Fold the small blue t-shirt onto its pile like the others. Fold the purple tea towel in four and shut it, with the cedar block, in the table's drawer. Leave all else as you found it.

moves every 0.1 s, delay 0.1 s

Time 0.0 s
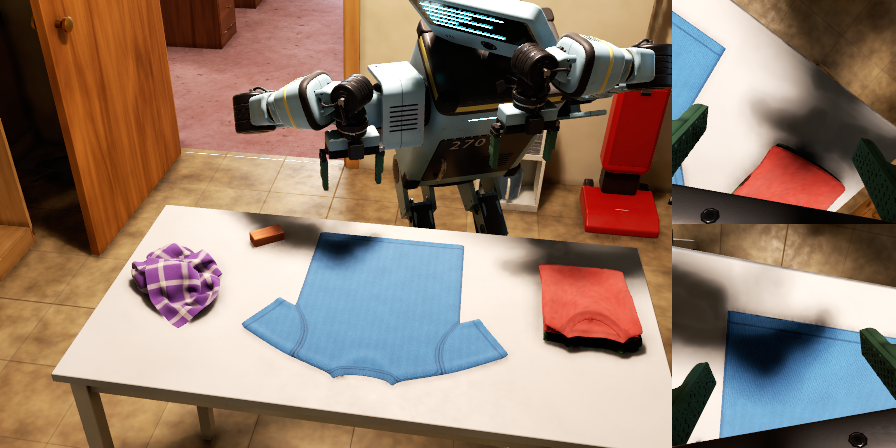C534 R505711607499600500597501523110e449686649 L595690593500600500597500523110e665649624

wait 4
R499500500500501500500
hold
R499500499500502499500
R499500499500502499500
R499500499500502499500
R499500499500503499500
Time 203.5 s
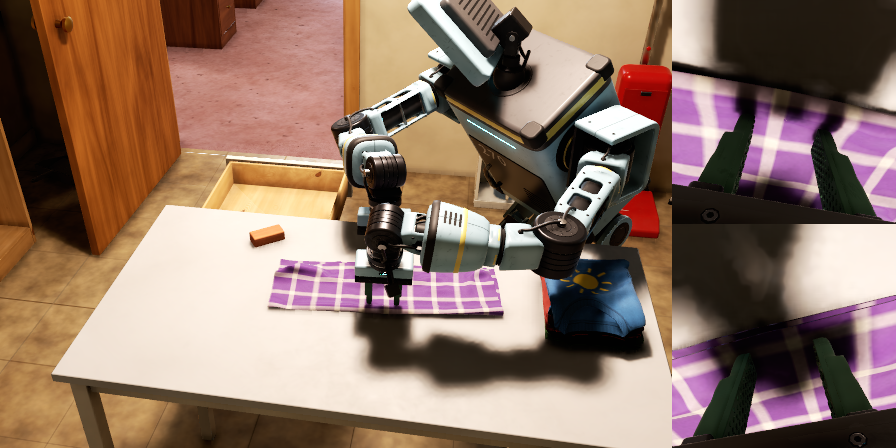C534 R524742570498597478600500492045e508705656 L521742542502597523400500508044e597693524

R500501500 L500501500
R500503500 L500503501
R500504499 L500504501
R500503499 L500503501
R500503499 L500503501
R500504499 L500504501
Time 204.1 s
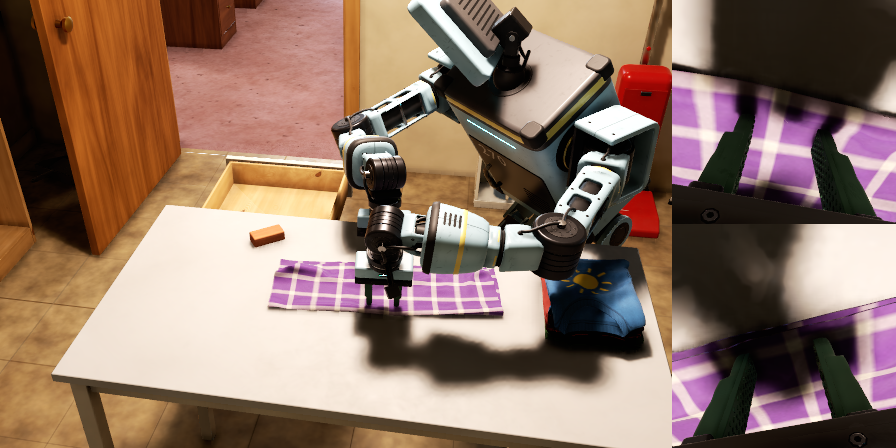C534 R524743569498597478600500492045e508706656 L521743542502597523400500508044e597693524

R500504499 L500504501
L500505501
hold
R500504499500500500493 L500504500500500500494
hold
R500504500500500499500
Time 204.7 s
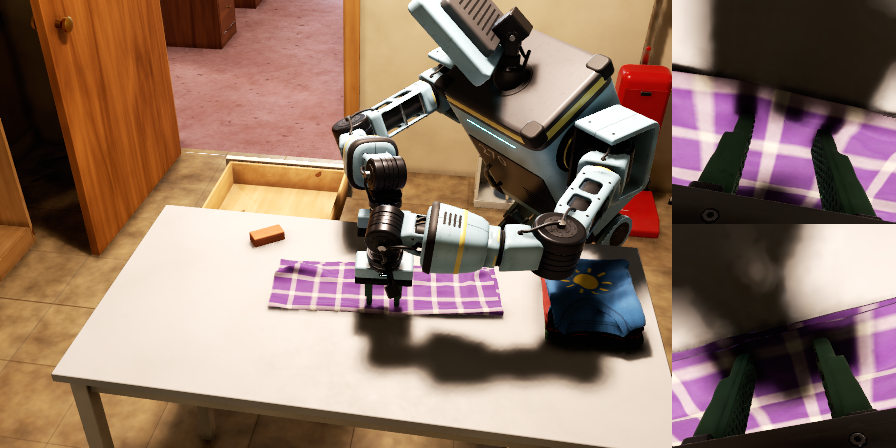C534 R524743569498597478600501492044e509706656 L521743543502598522400500508039e597693524

hold
R499504500500500499496 L500504500501500500495
hold
R500504500500500500494 L500504500500500500494
hold
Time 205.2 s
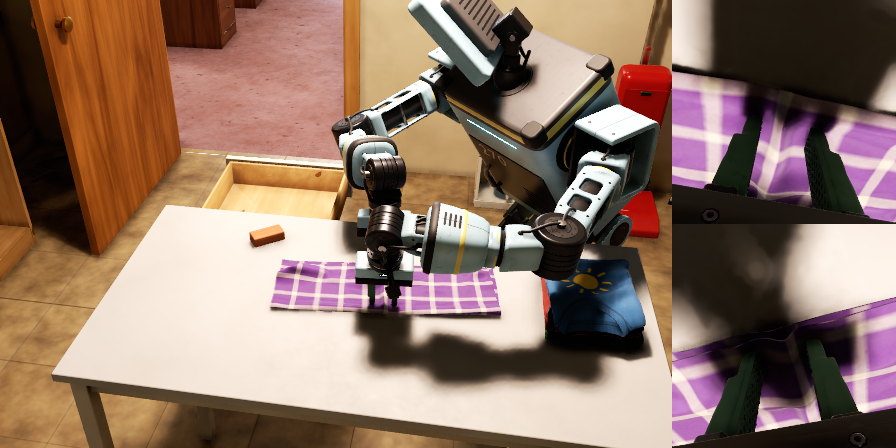C534 R524743569498597477600500492034e508706656 L522743543502597523400500508034e597693524

R500504500501500499495 L499504500500500500495
R500504500501500499500
R500504499500500500495 L499504500500500500495
hold
R500504500500500499494 L500504500500500500494
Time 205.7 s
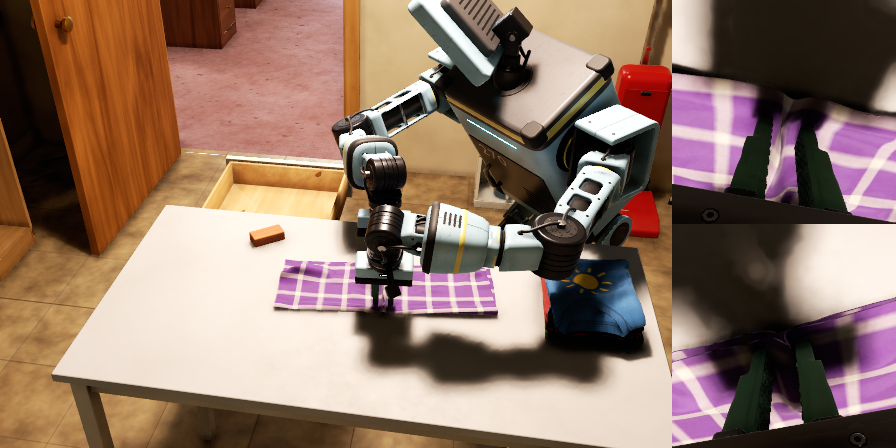C534 R524743569498597477600501492019e509706656 L521743543502598522400500508019e597693524

hold
R500505500501500500496 L500504500501500500496
hold
R500504500500500499495 L500504500500500500497
R500504500500500499500
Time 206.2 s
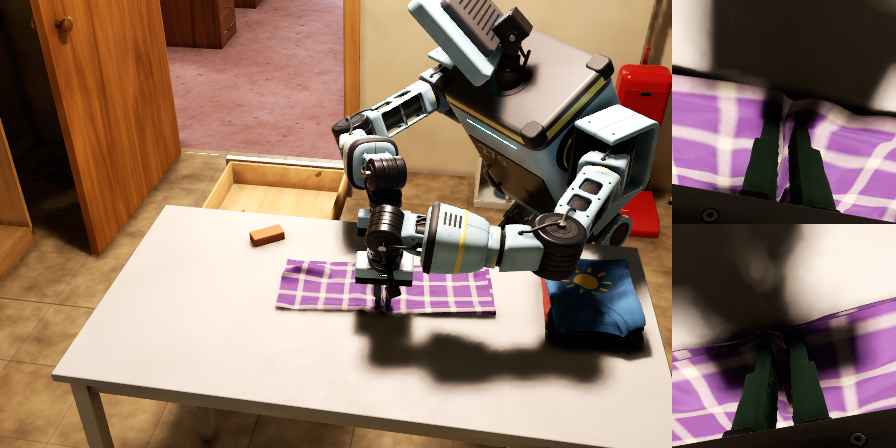C534 R524743569497597477600501492011e509706656 L521743543501597523400500508009e597694524

L499504500500500500495
hold
hold
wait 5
R500499500 L500499499
R500493500 L500494499
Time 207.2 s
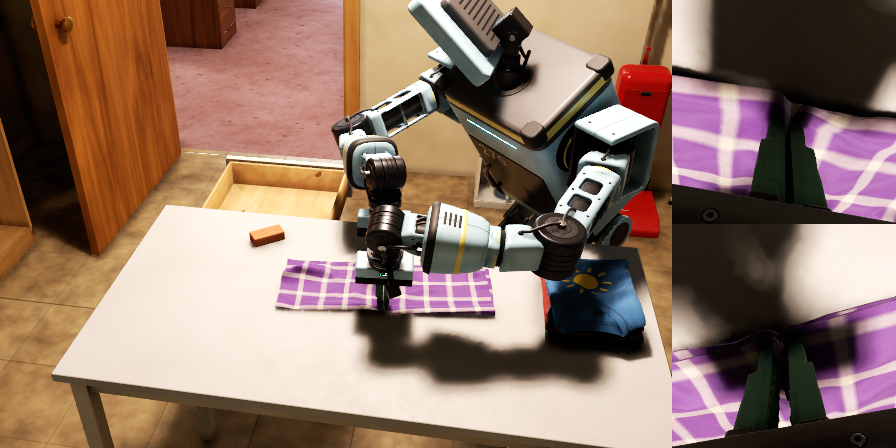C534 R523743569498597477600500492009e508706656 L521743543501597522400500508002e597694524

R500486500 L500486499
R501481501 L500480500
R501480501 L500479500500500499500
R500481501 L500480499
R499480500 L499480499
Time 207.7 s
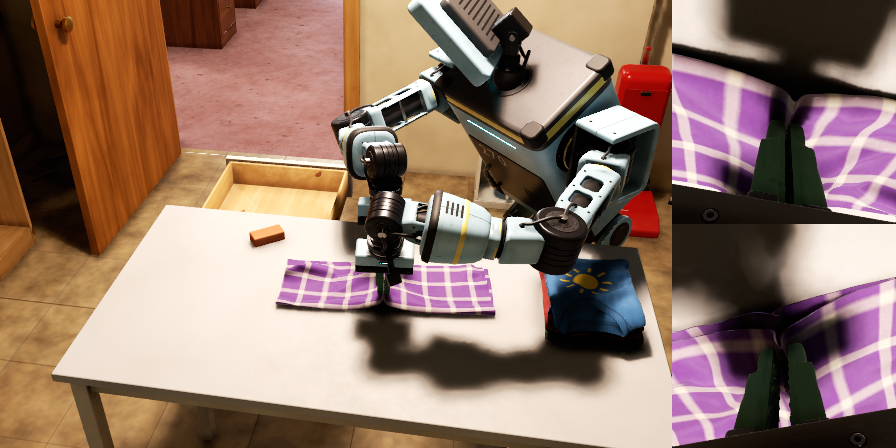C534 R524734570498597477600500492009e508702655 L521735543502597522400500508002e597690524

R500481501 L500481499
R500485501501500500500 L500484499
R500489501 L500488499
R500495501 L500495499
L500499499
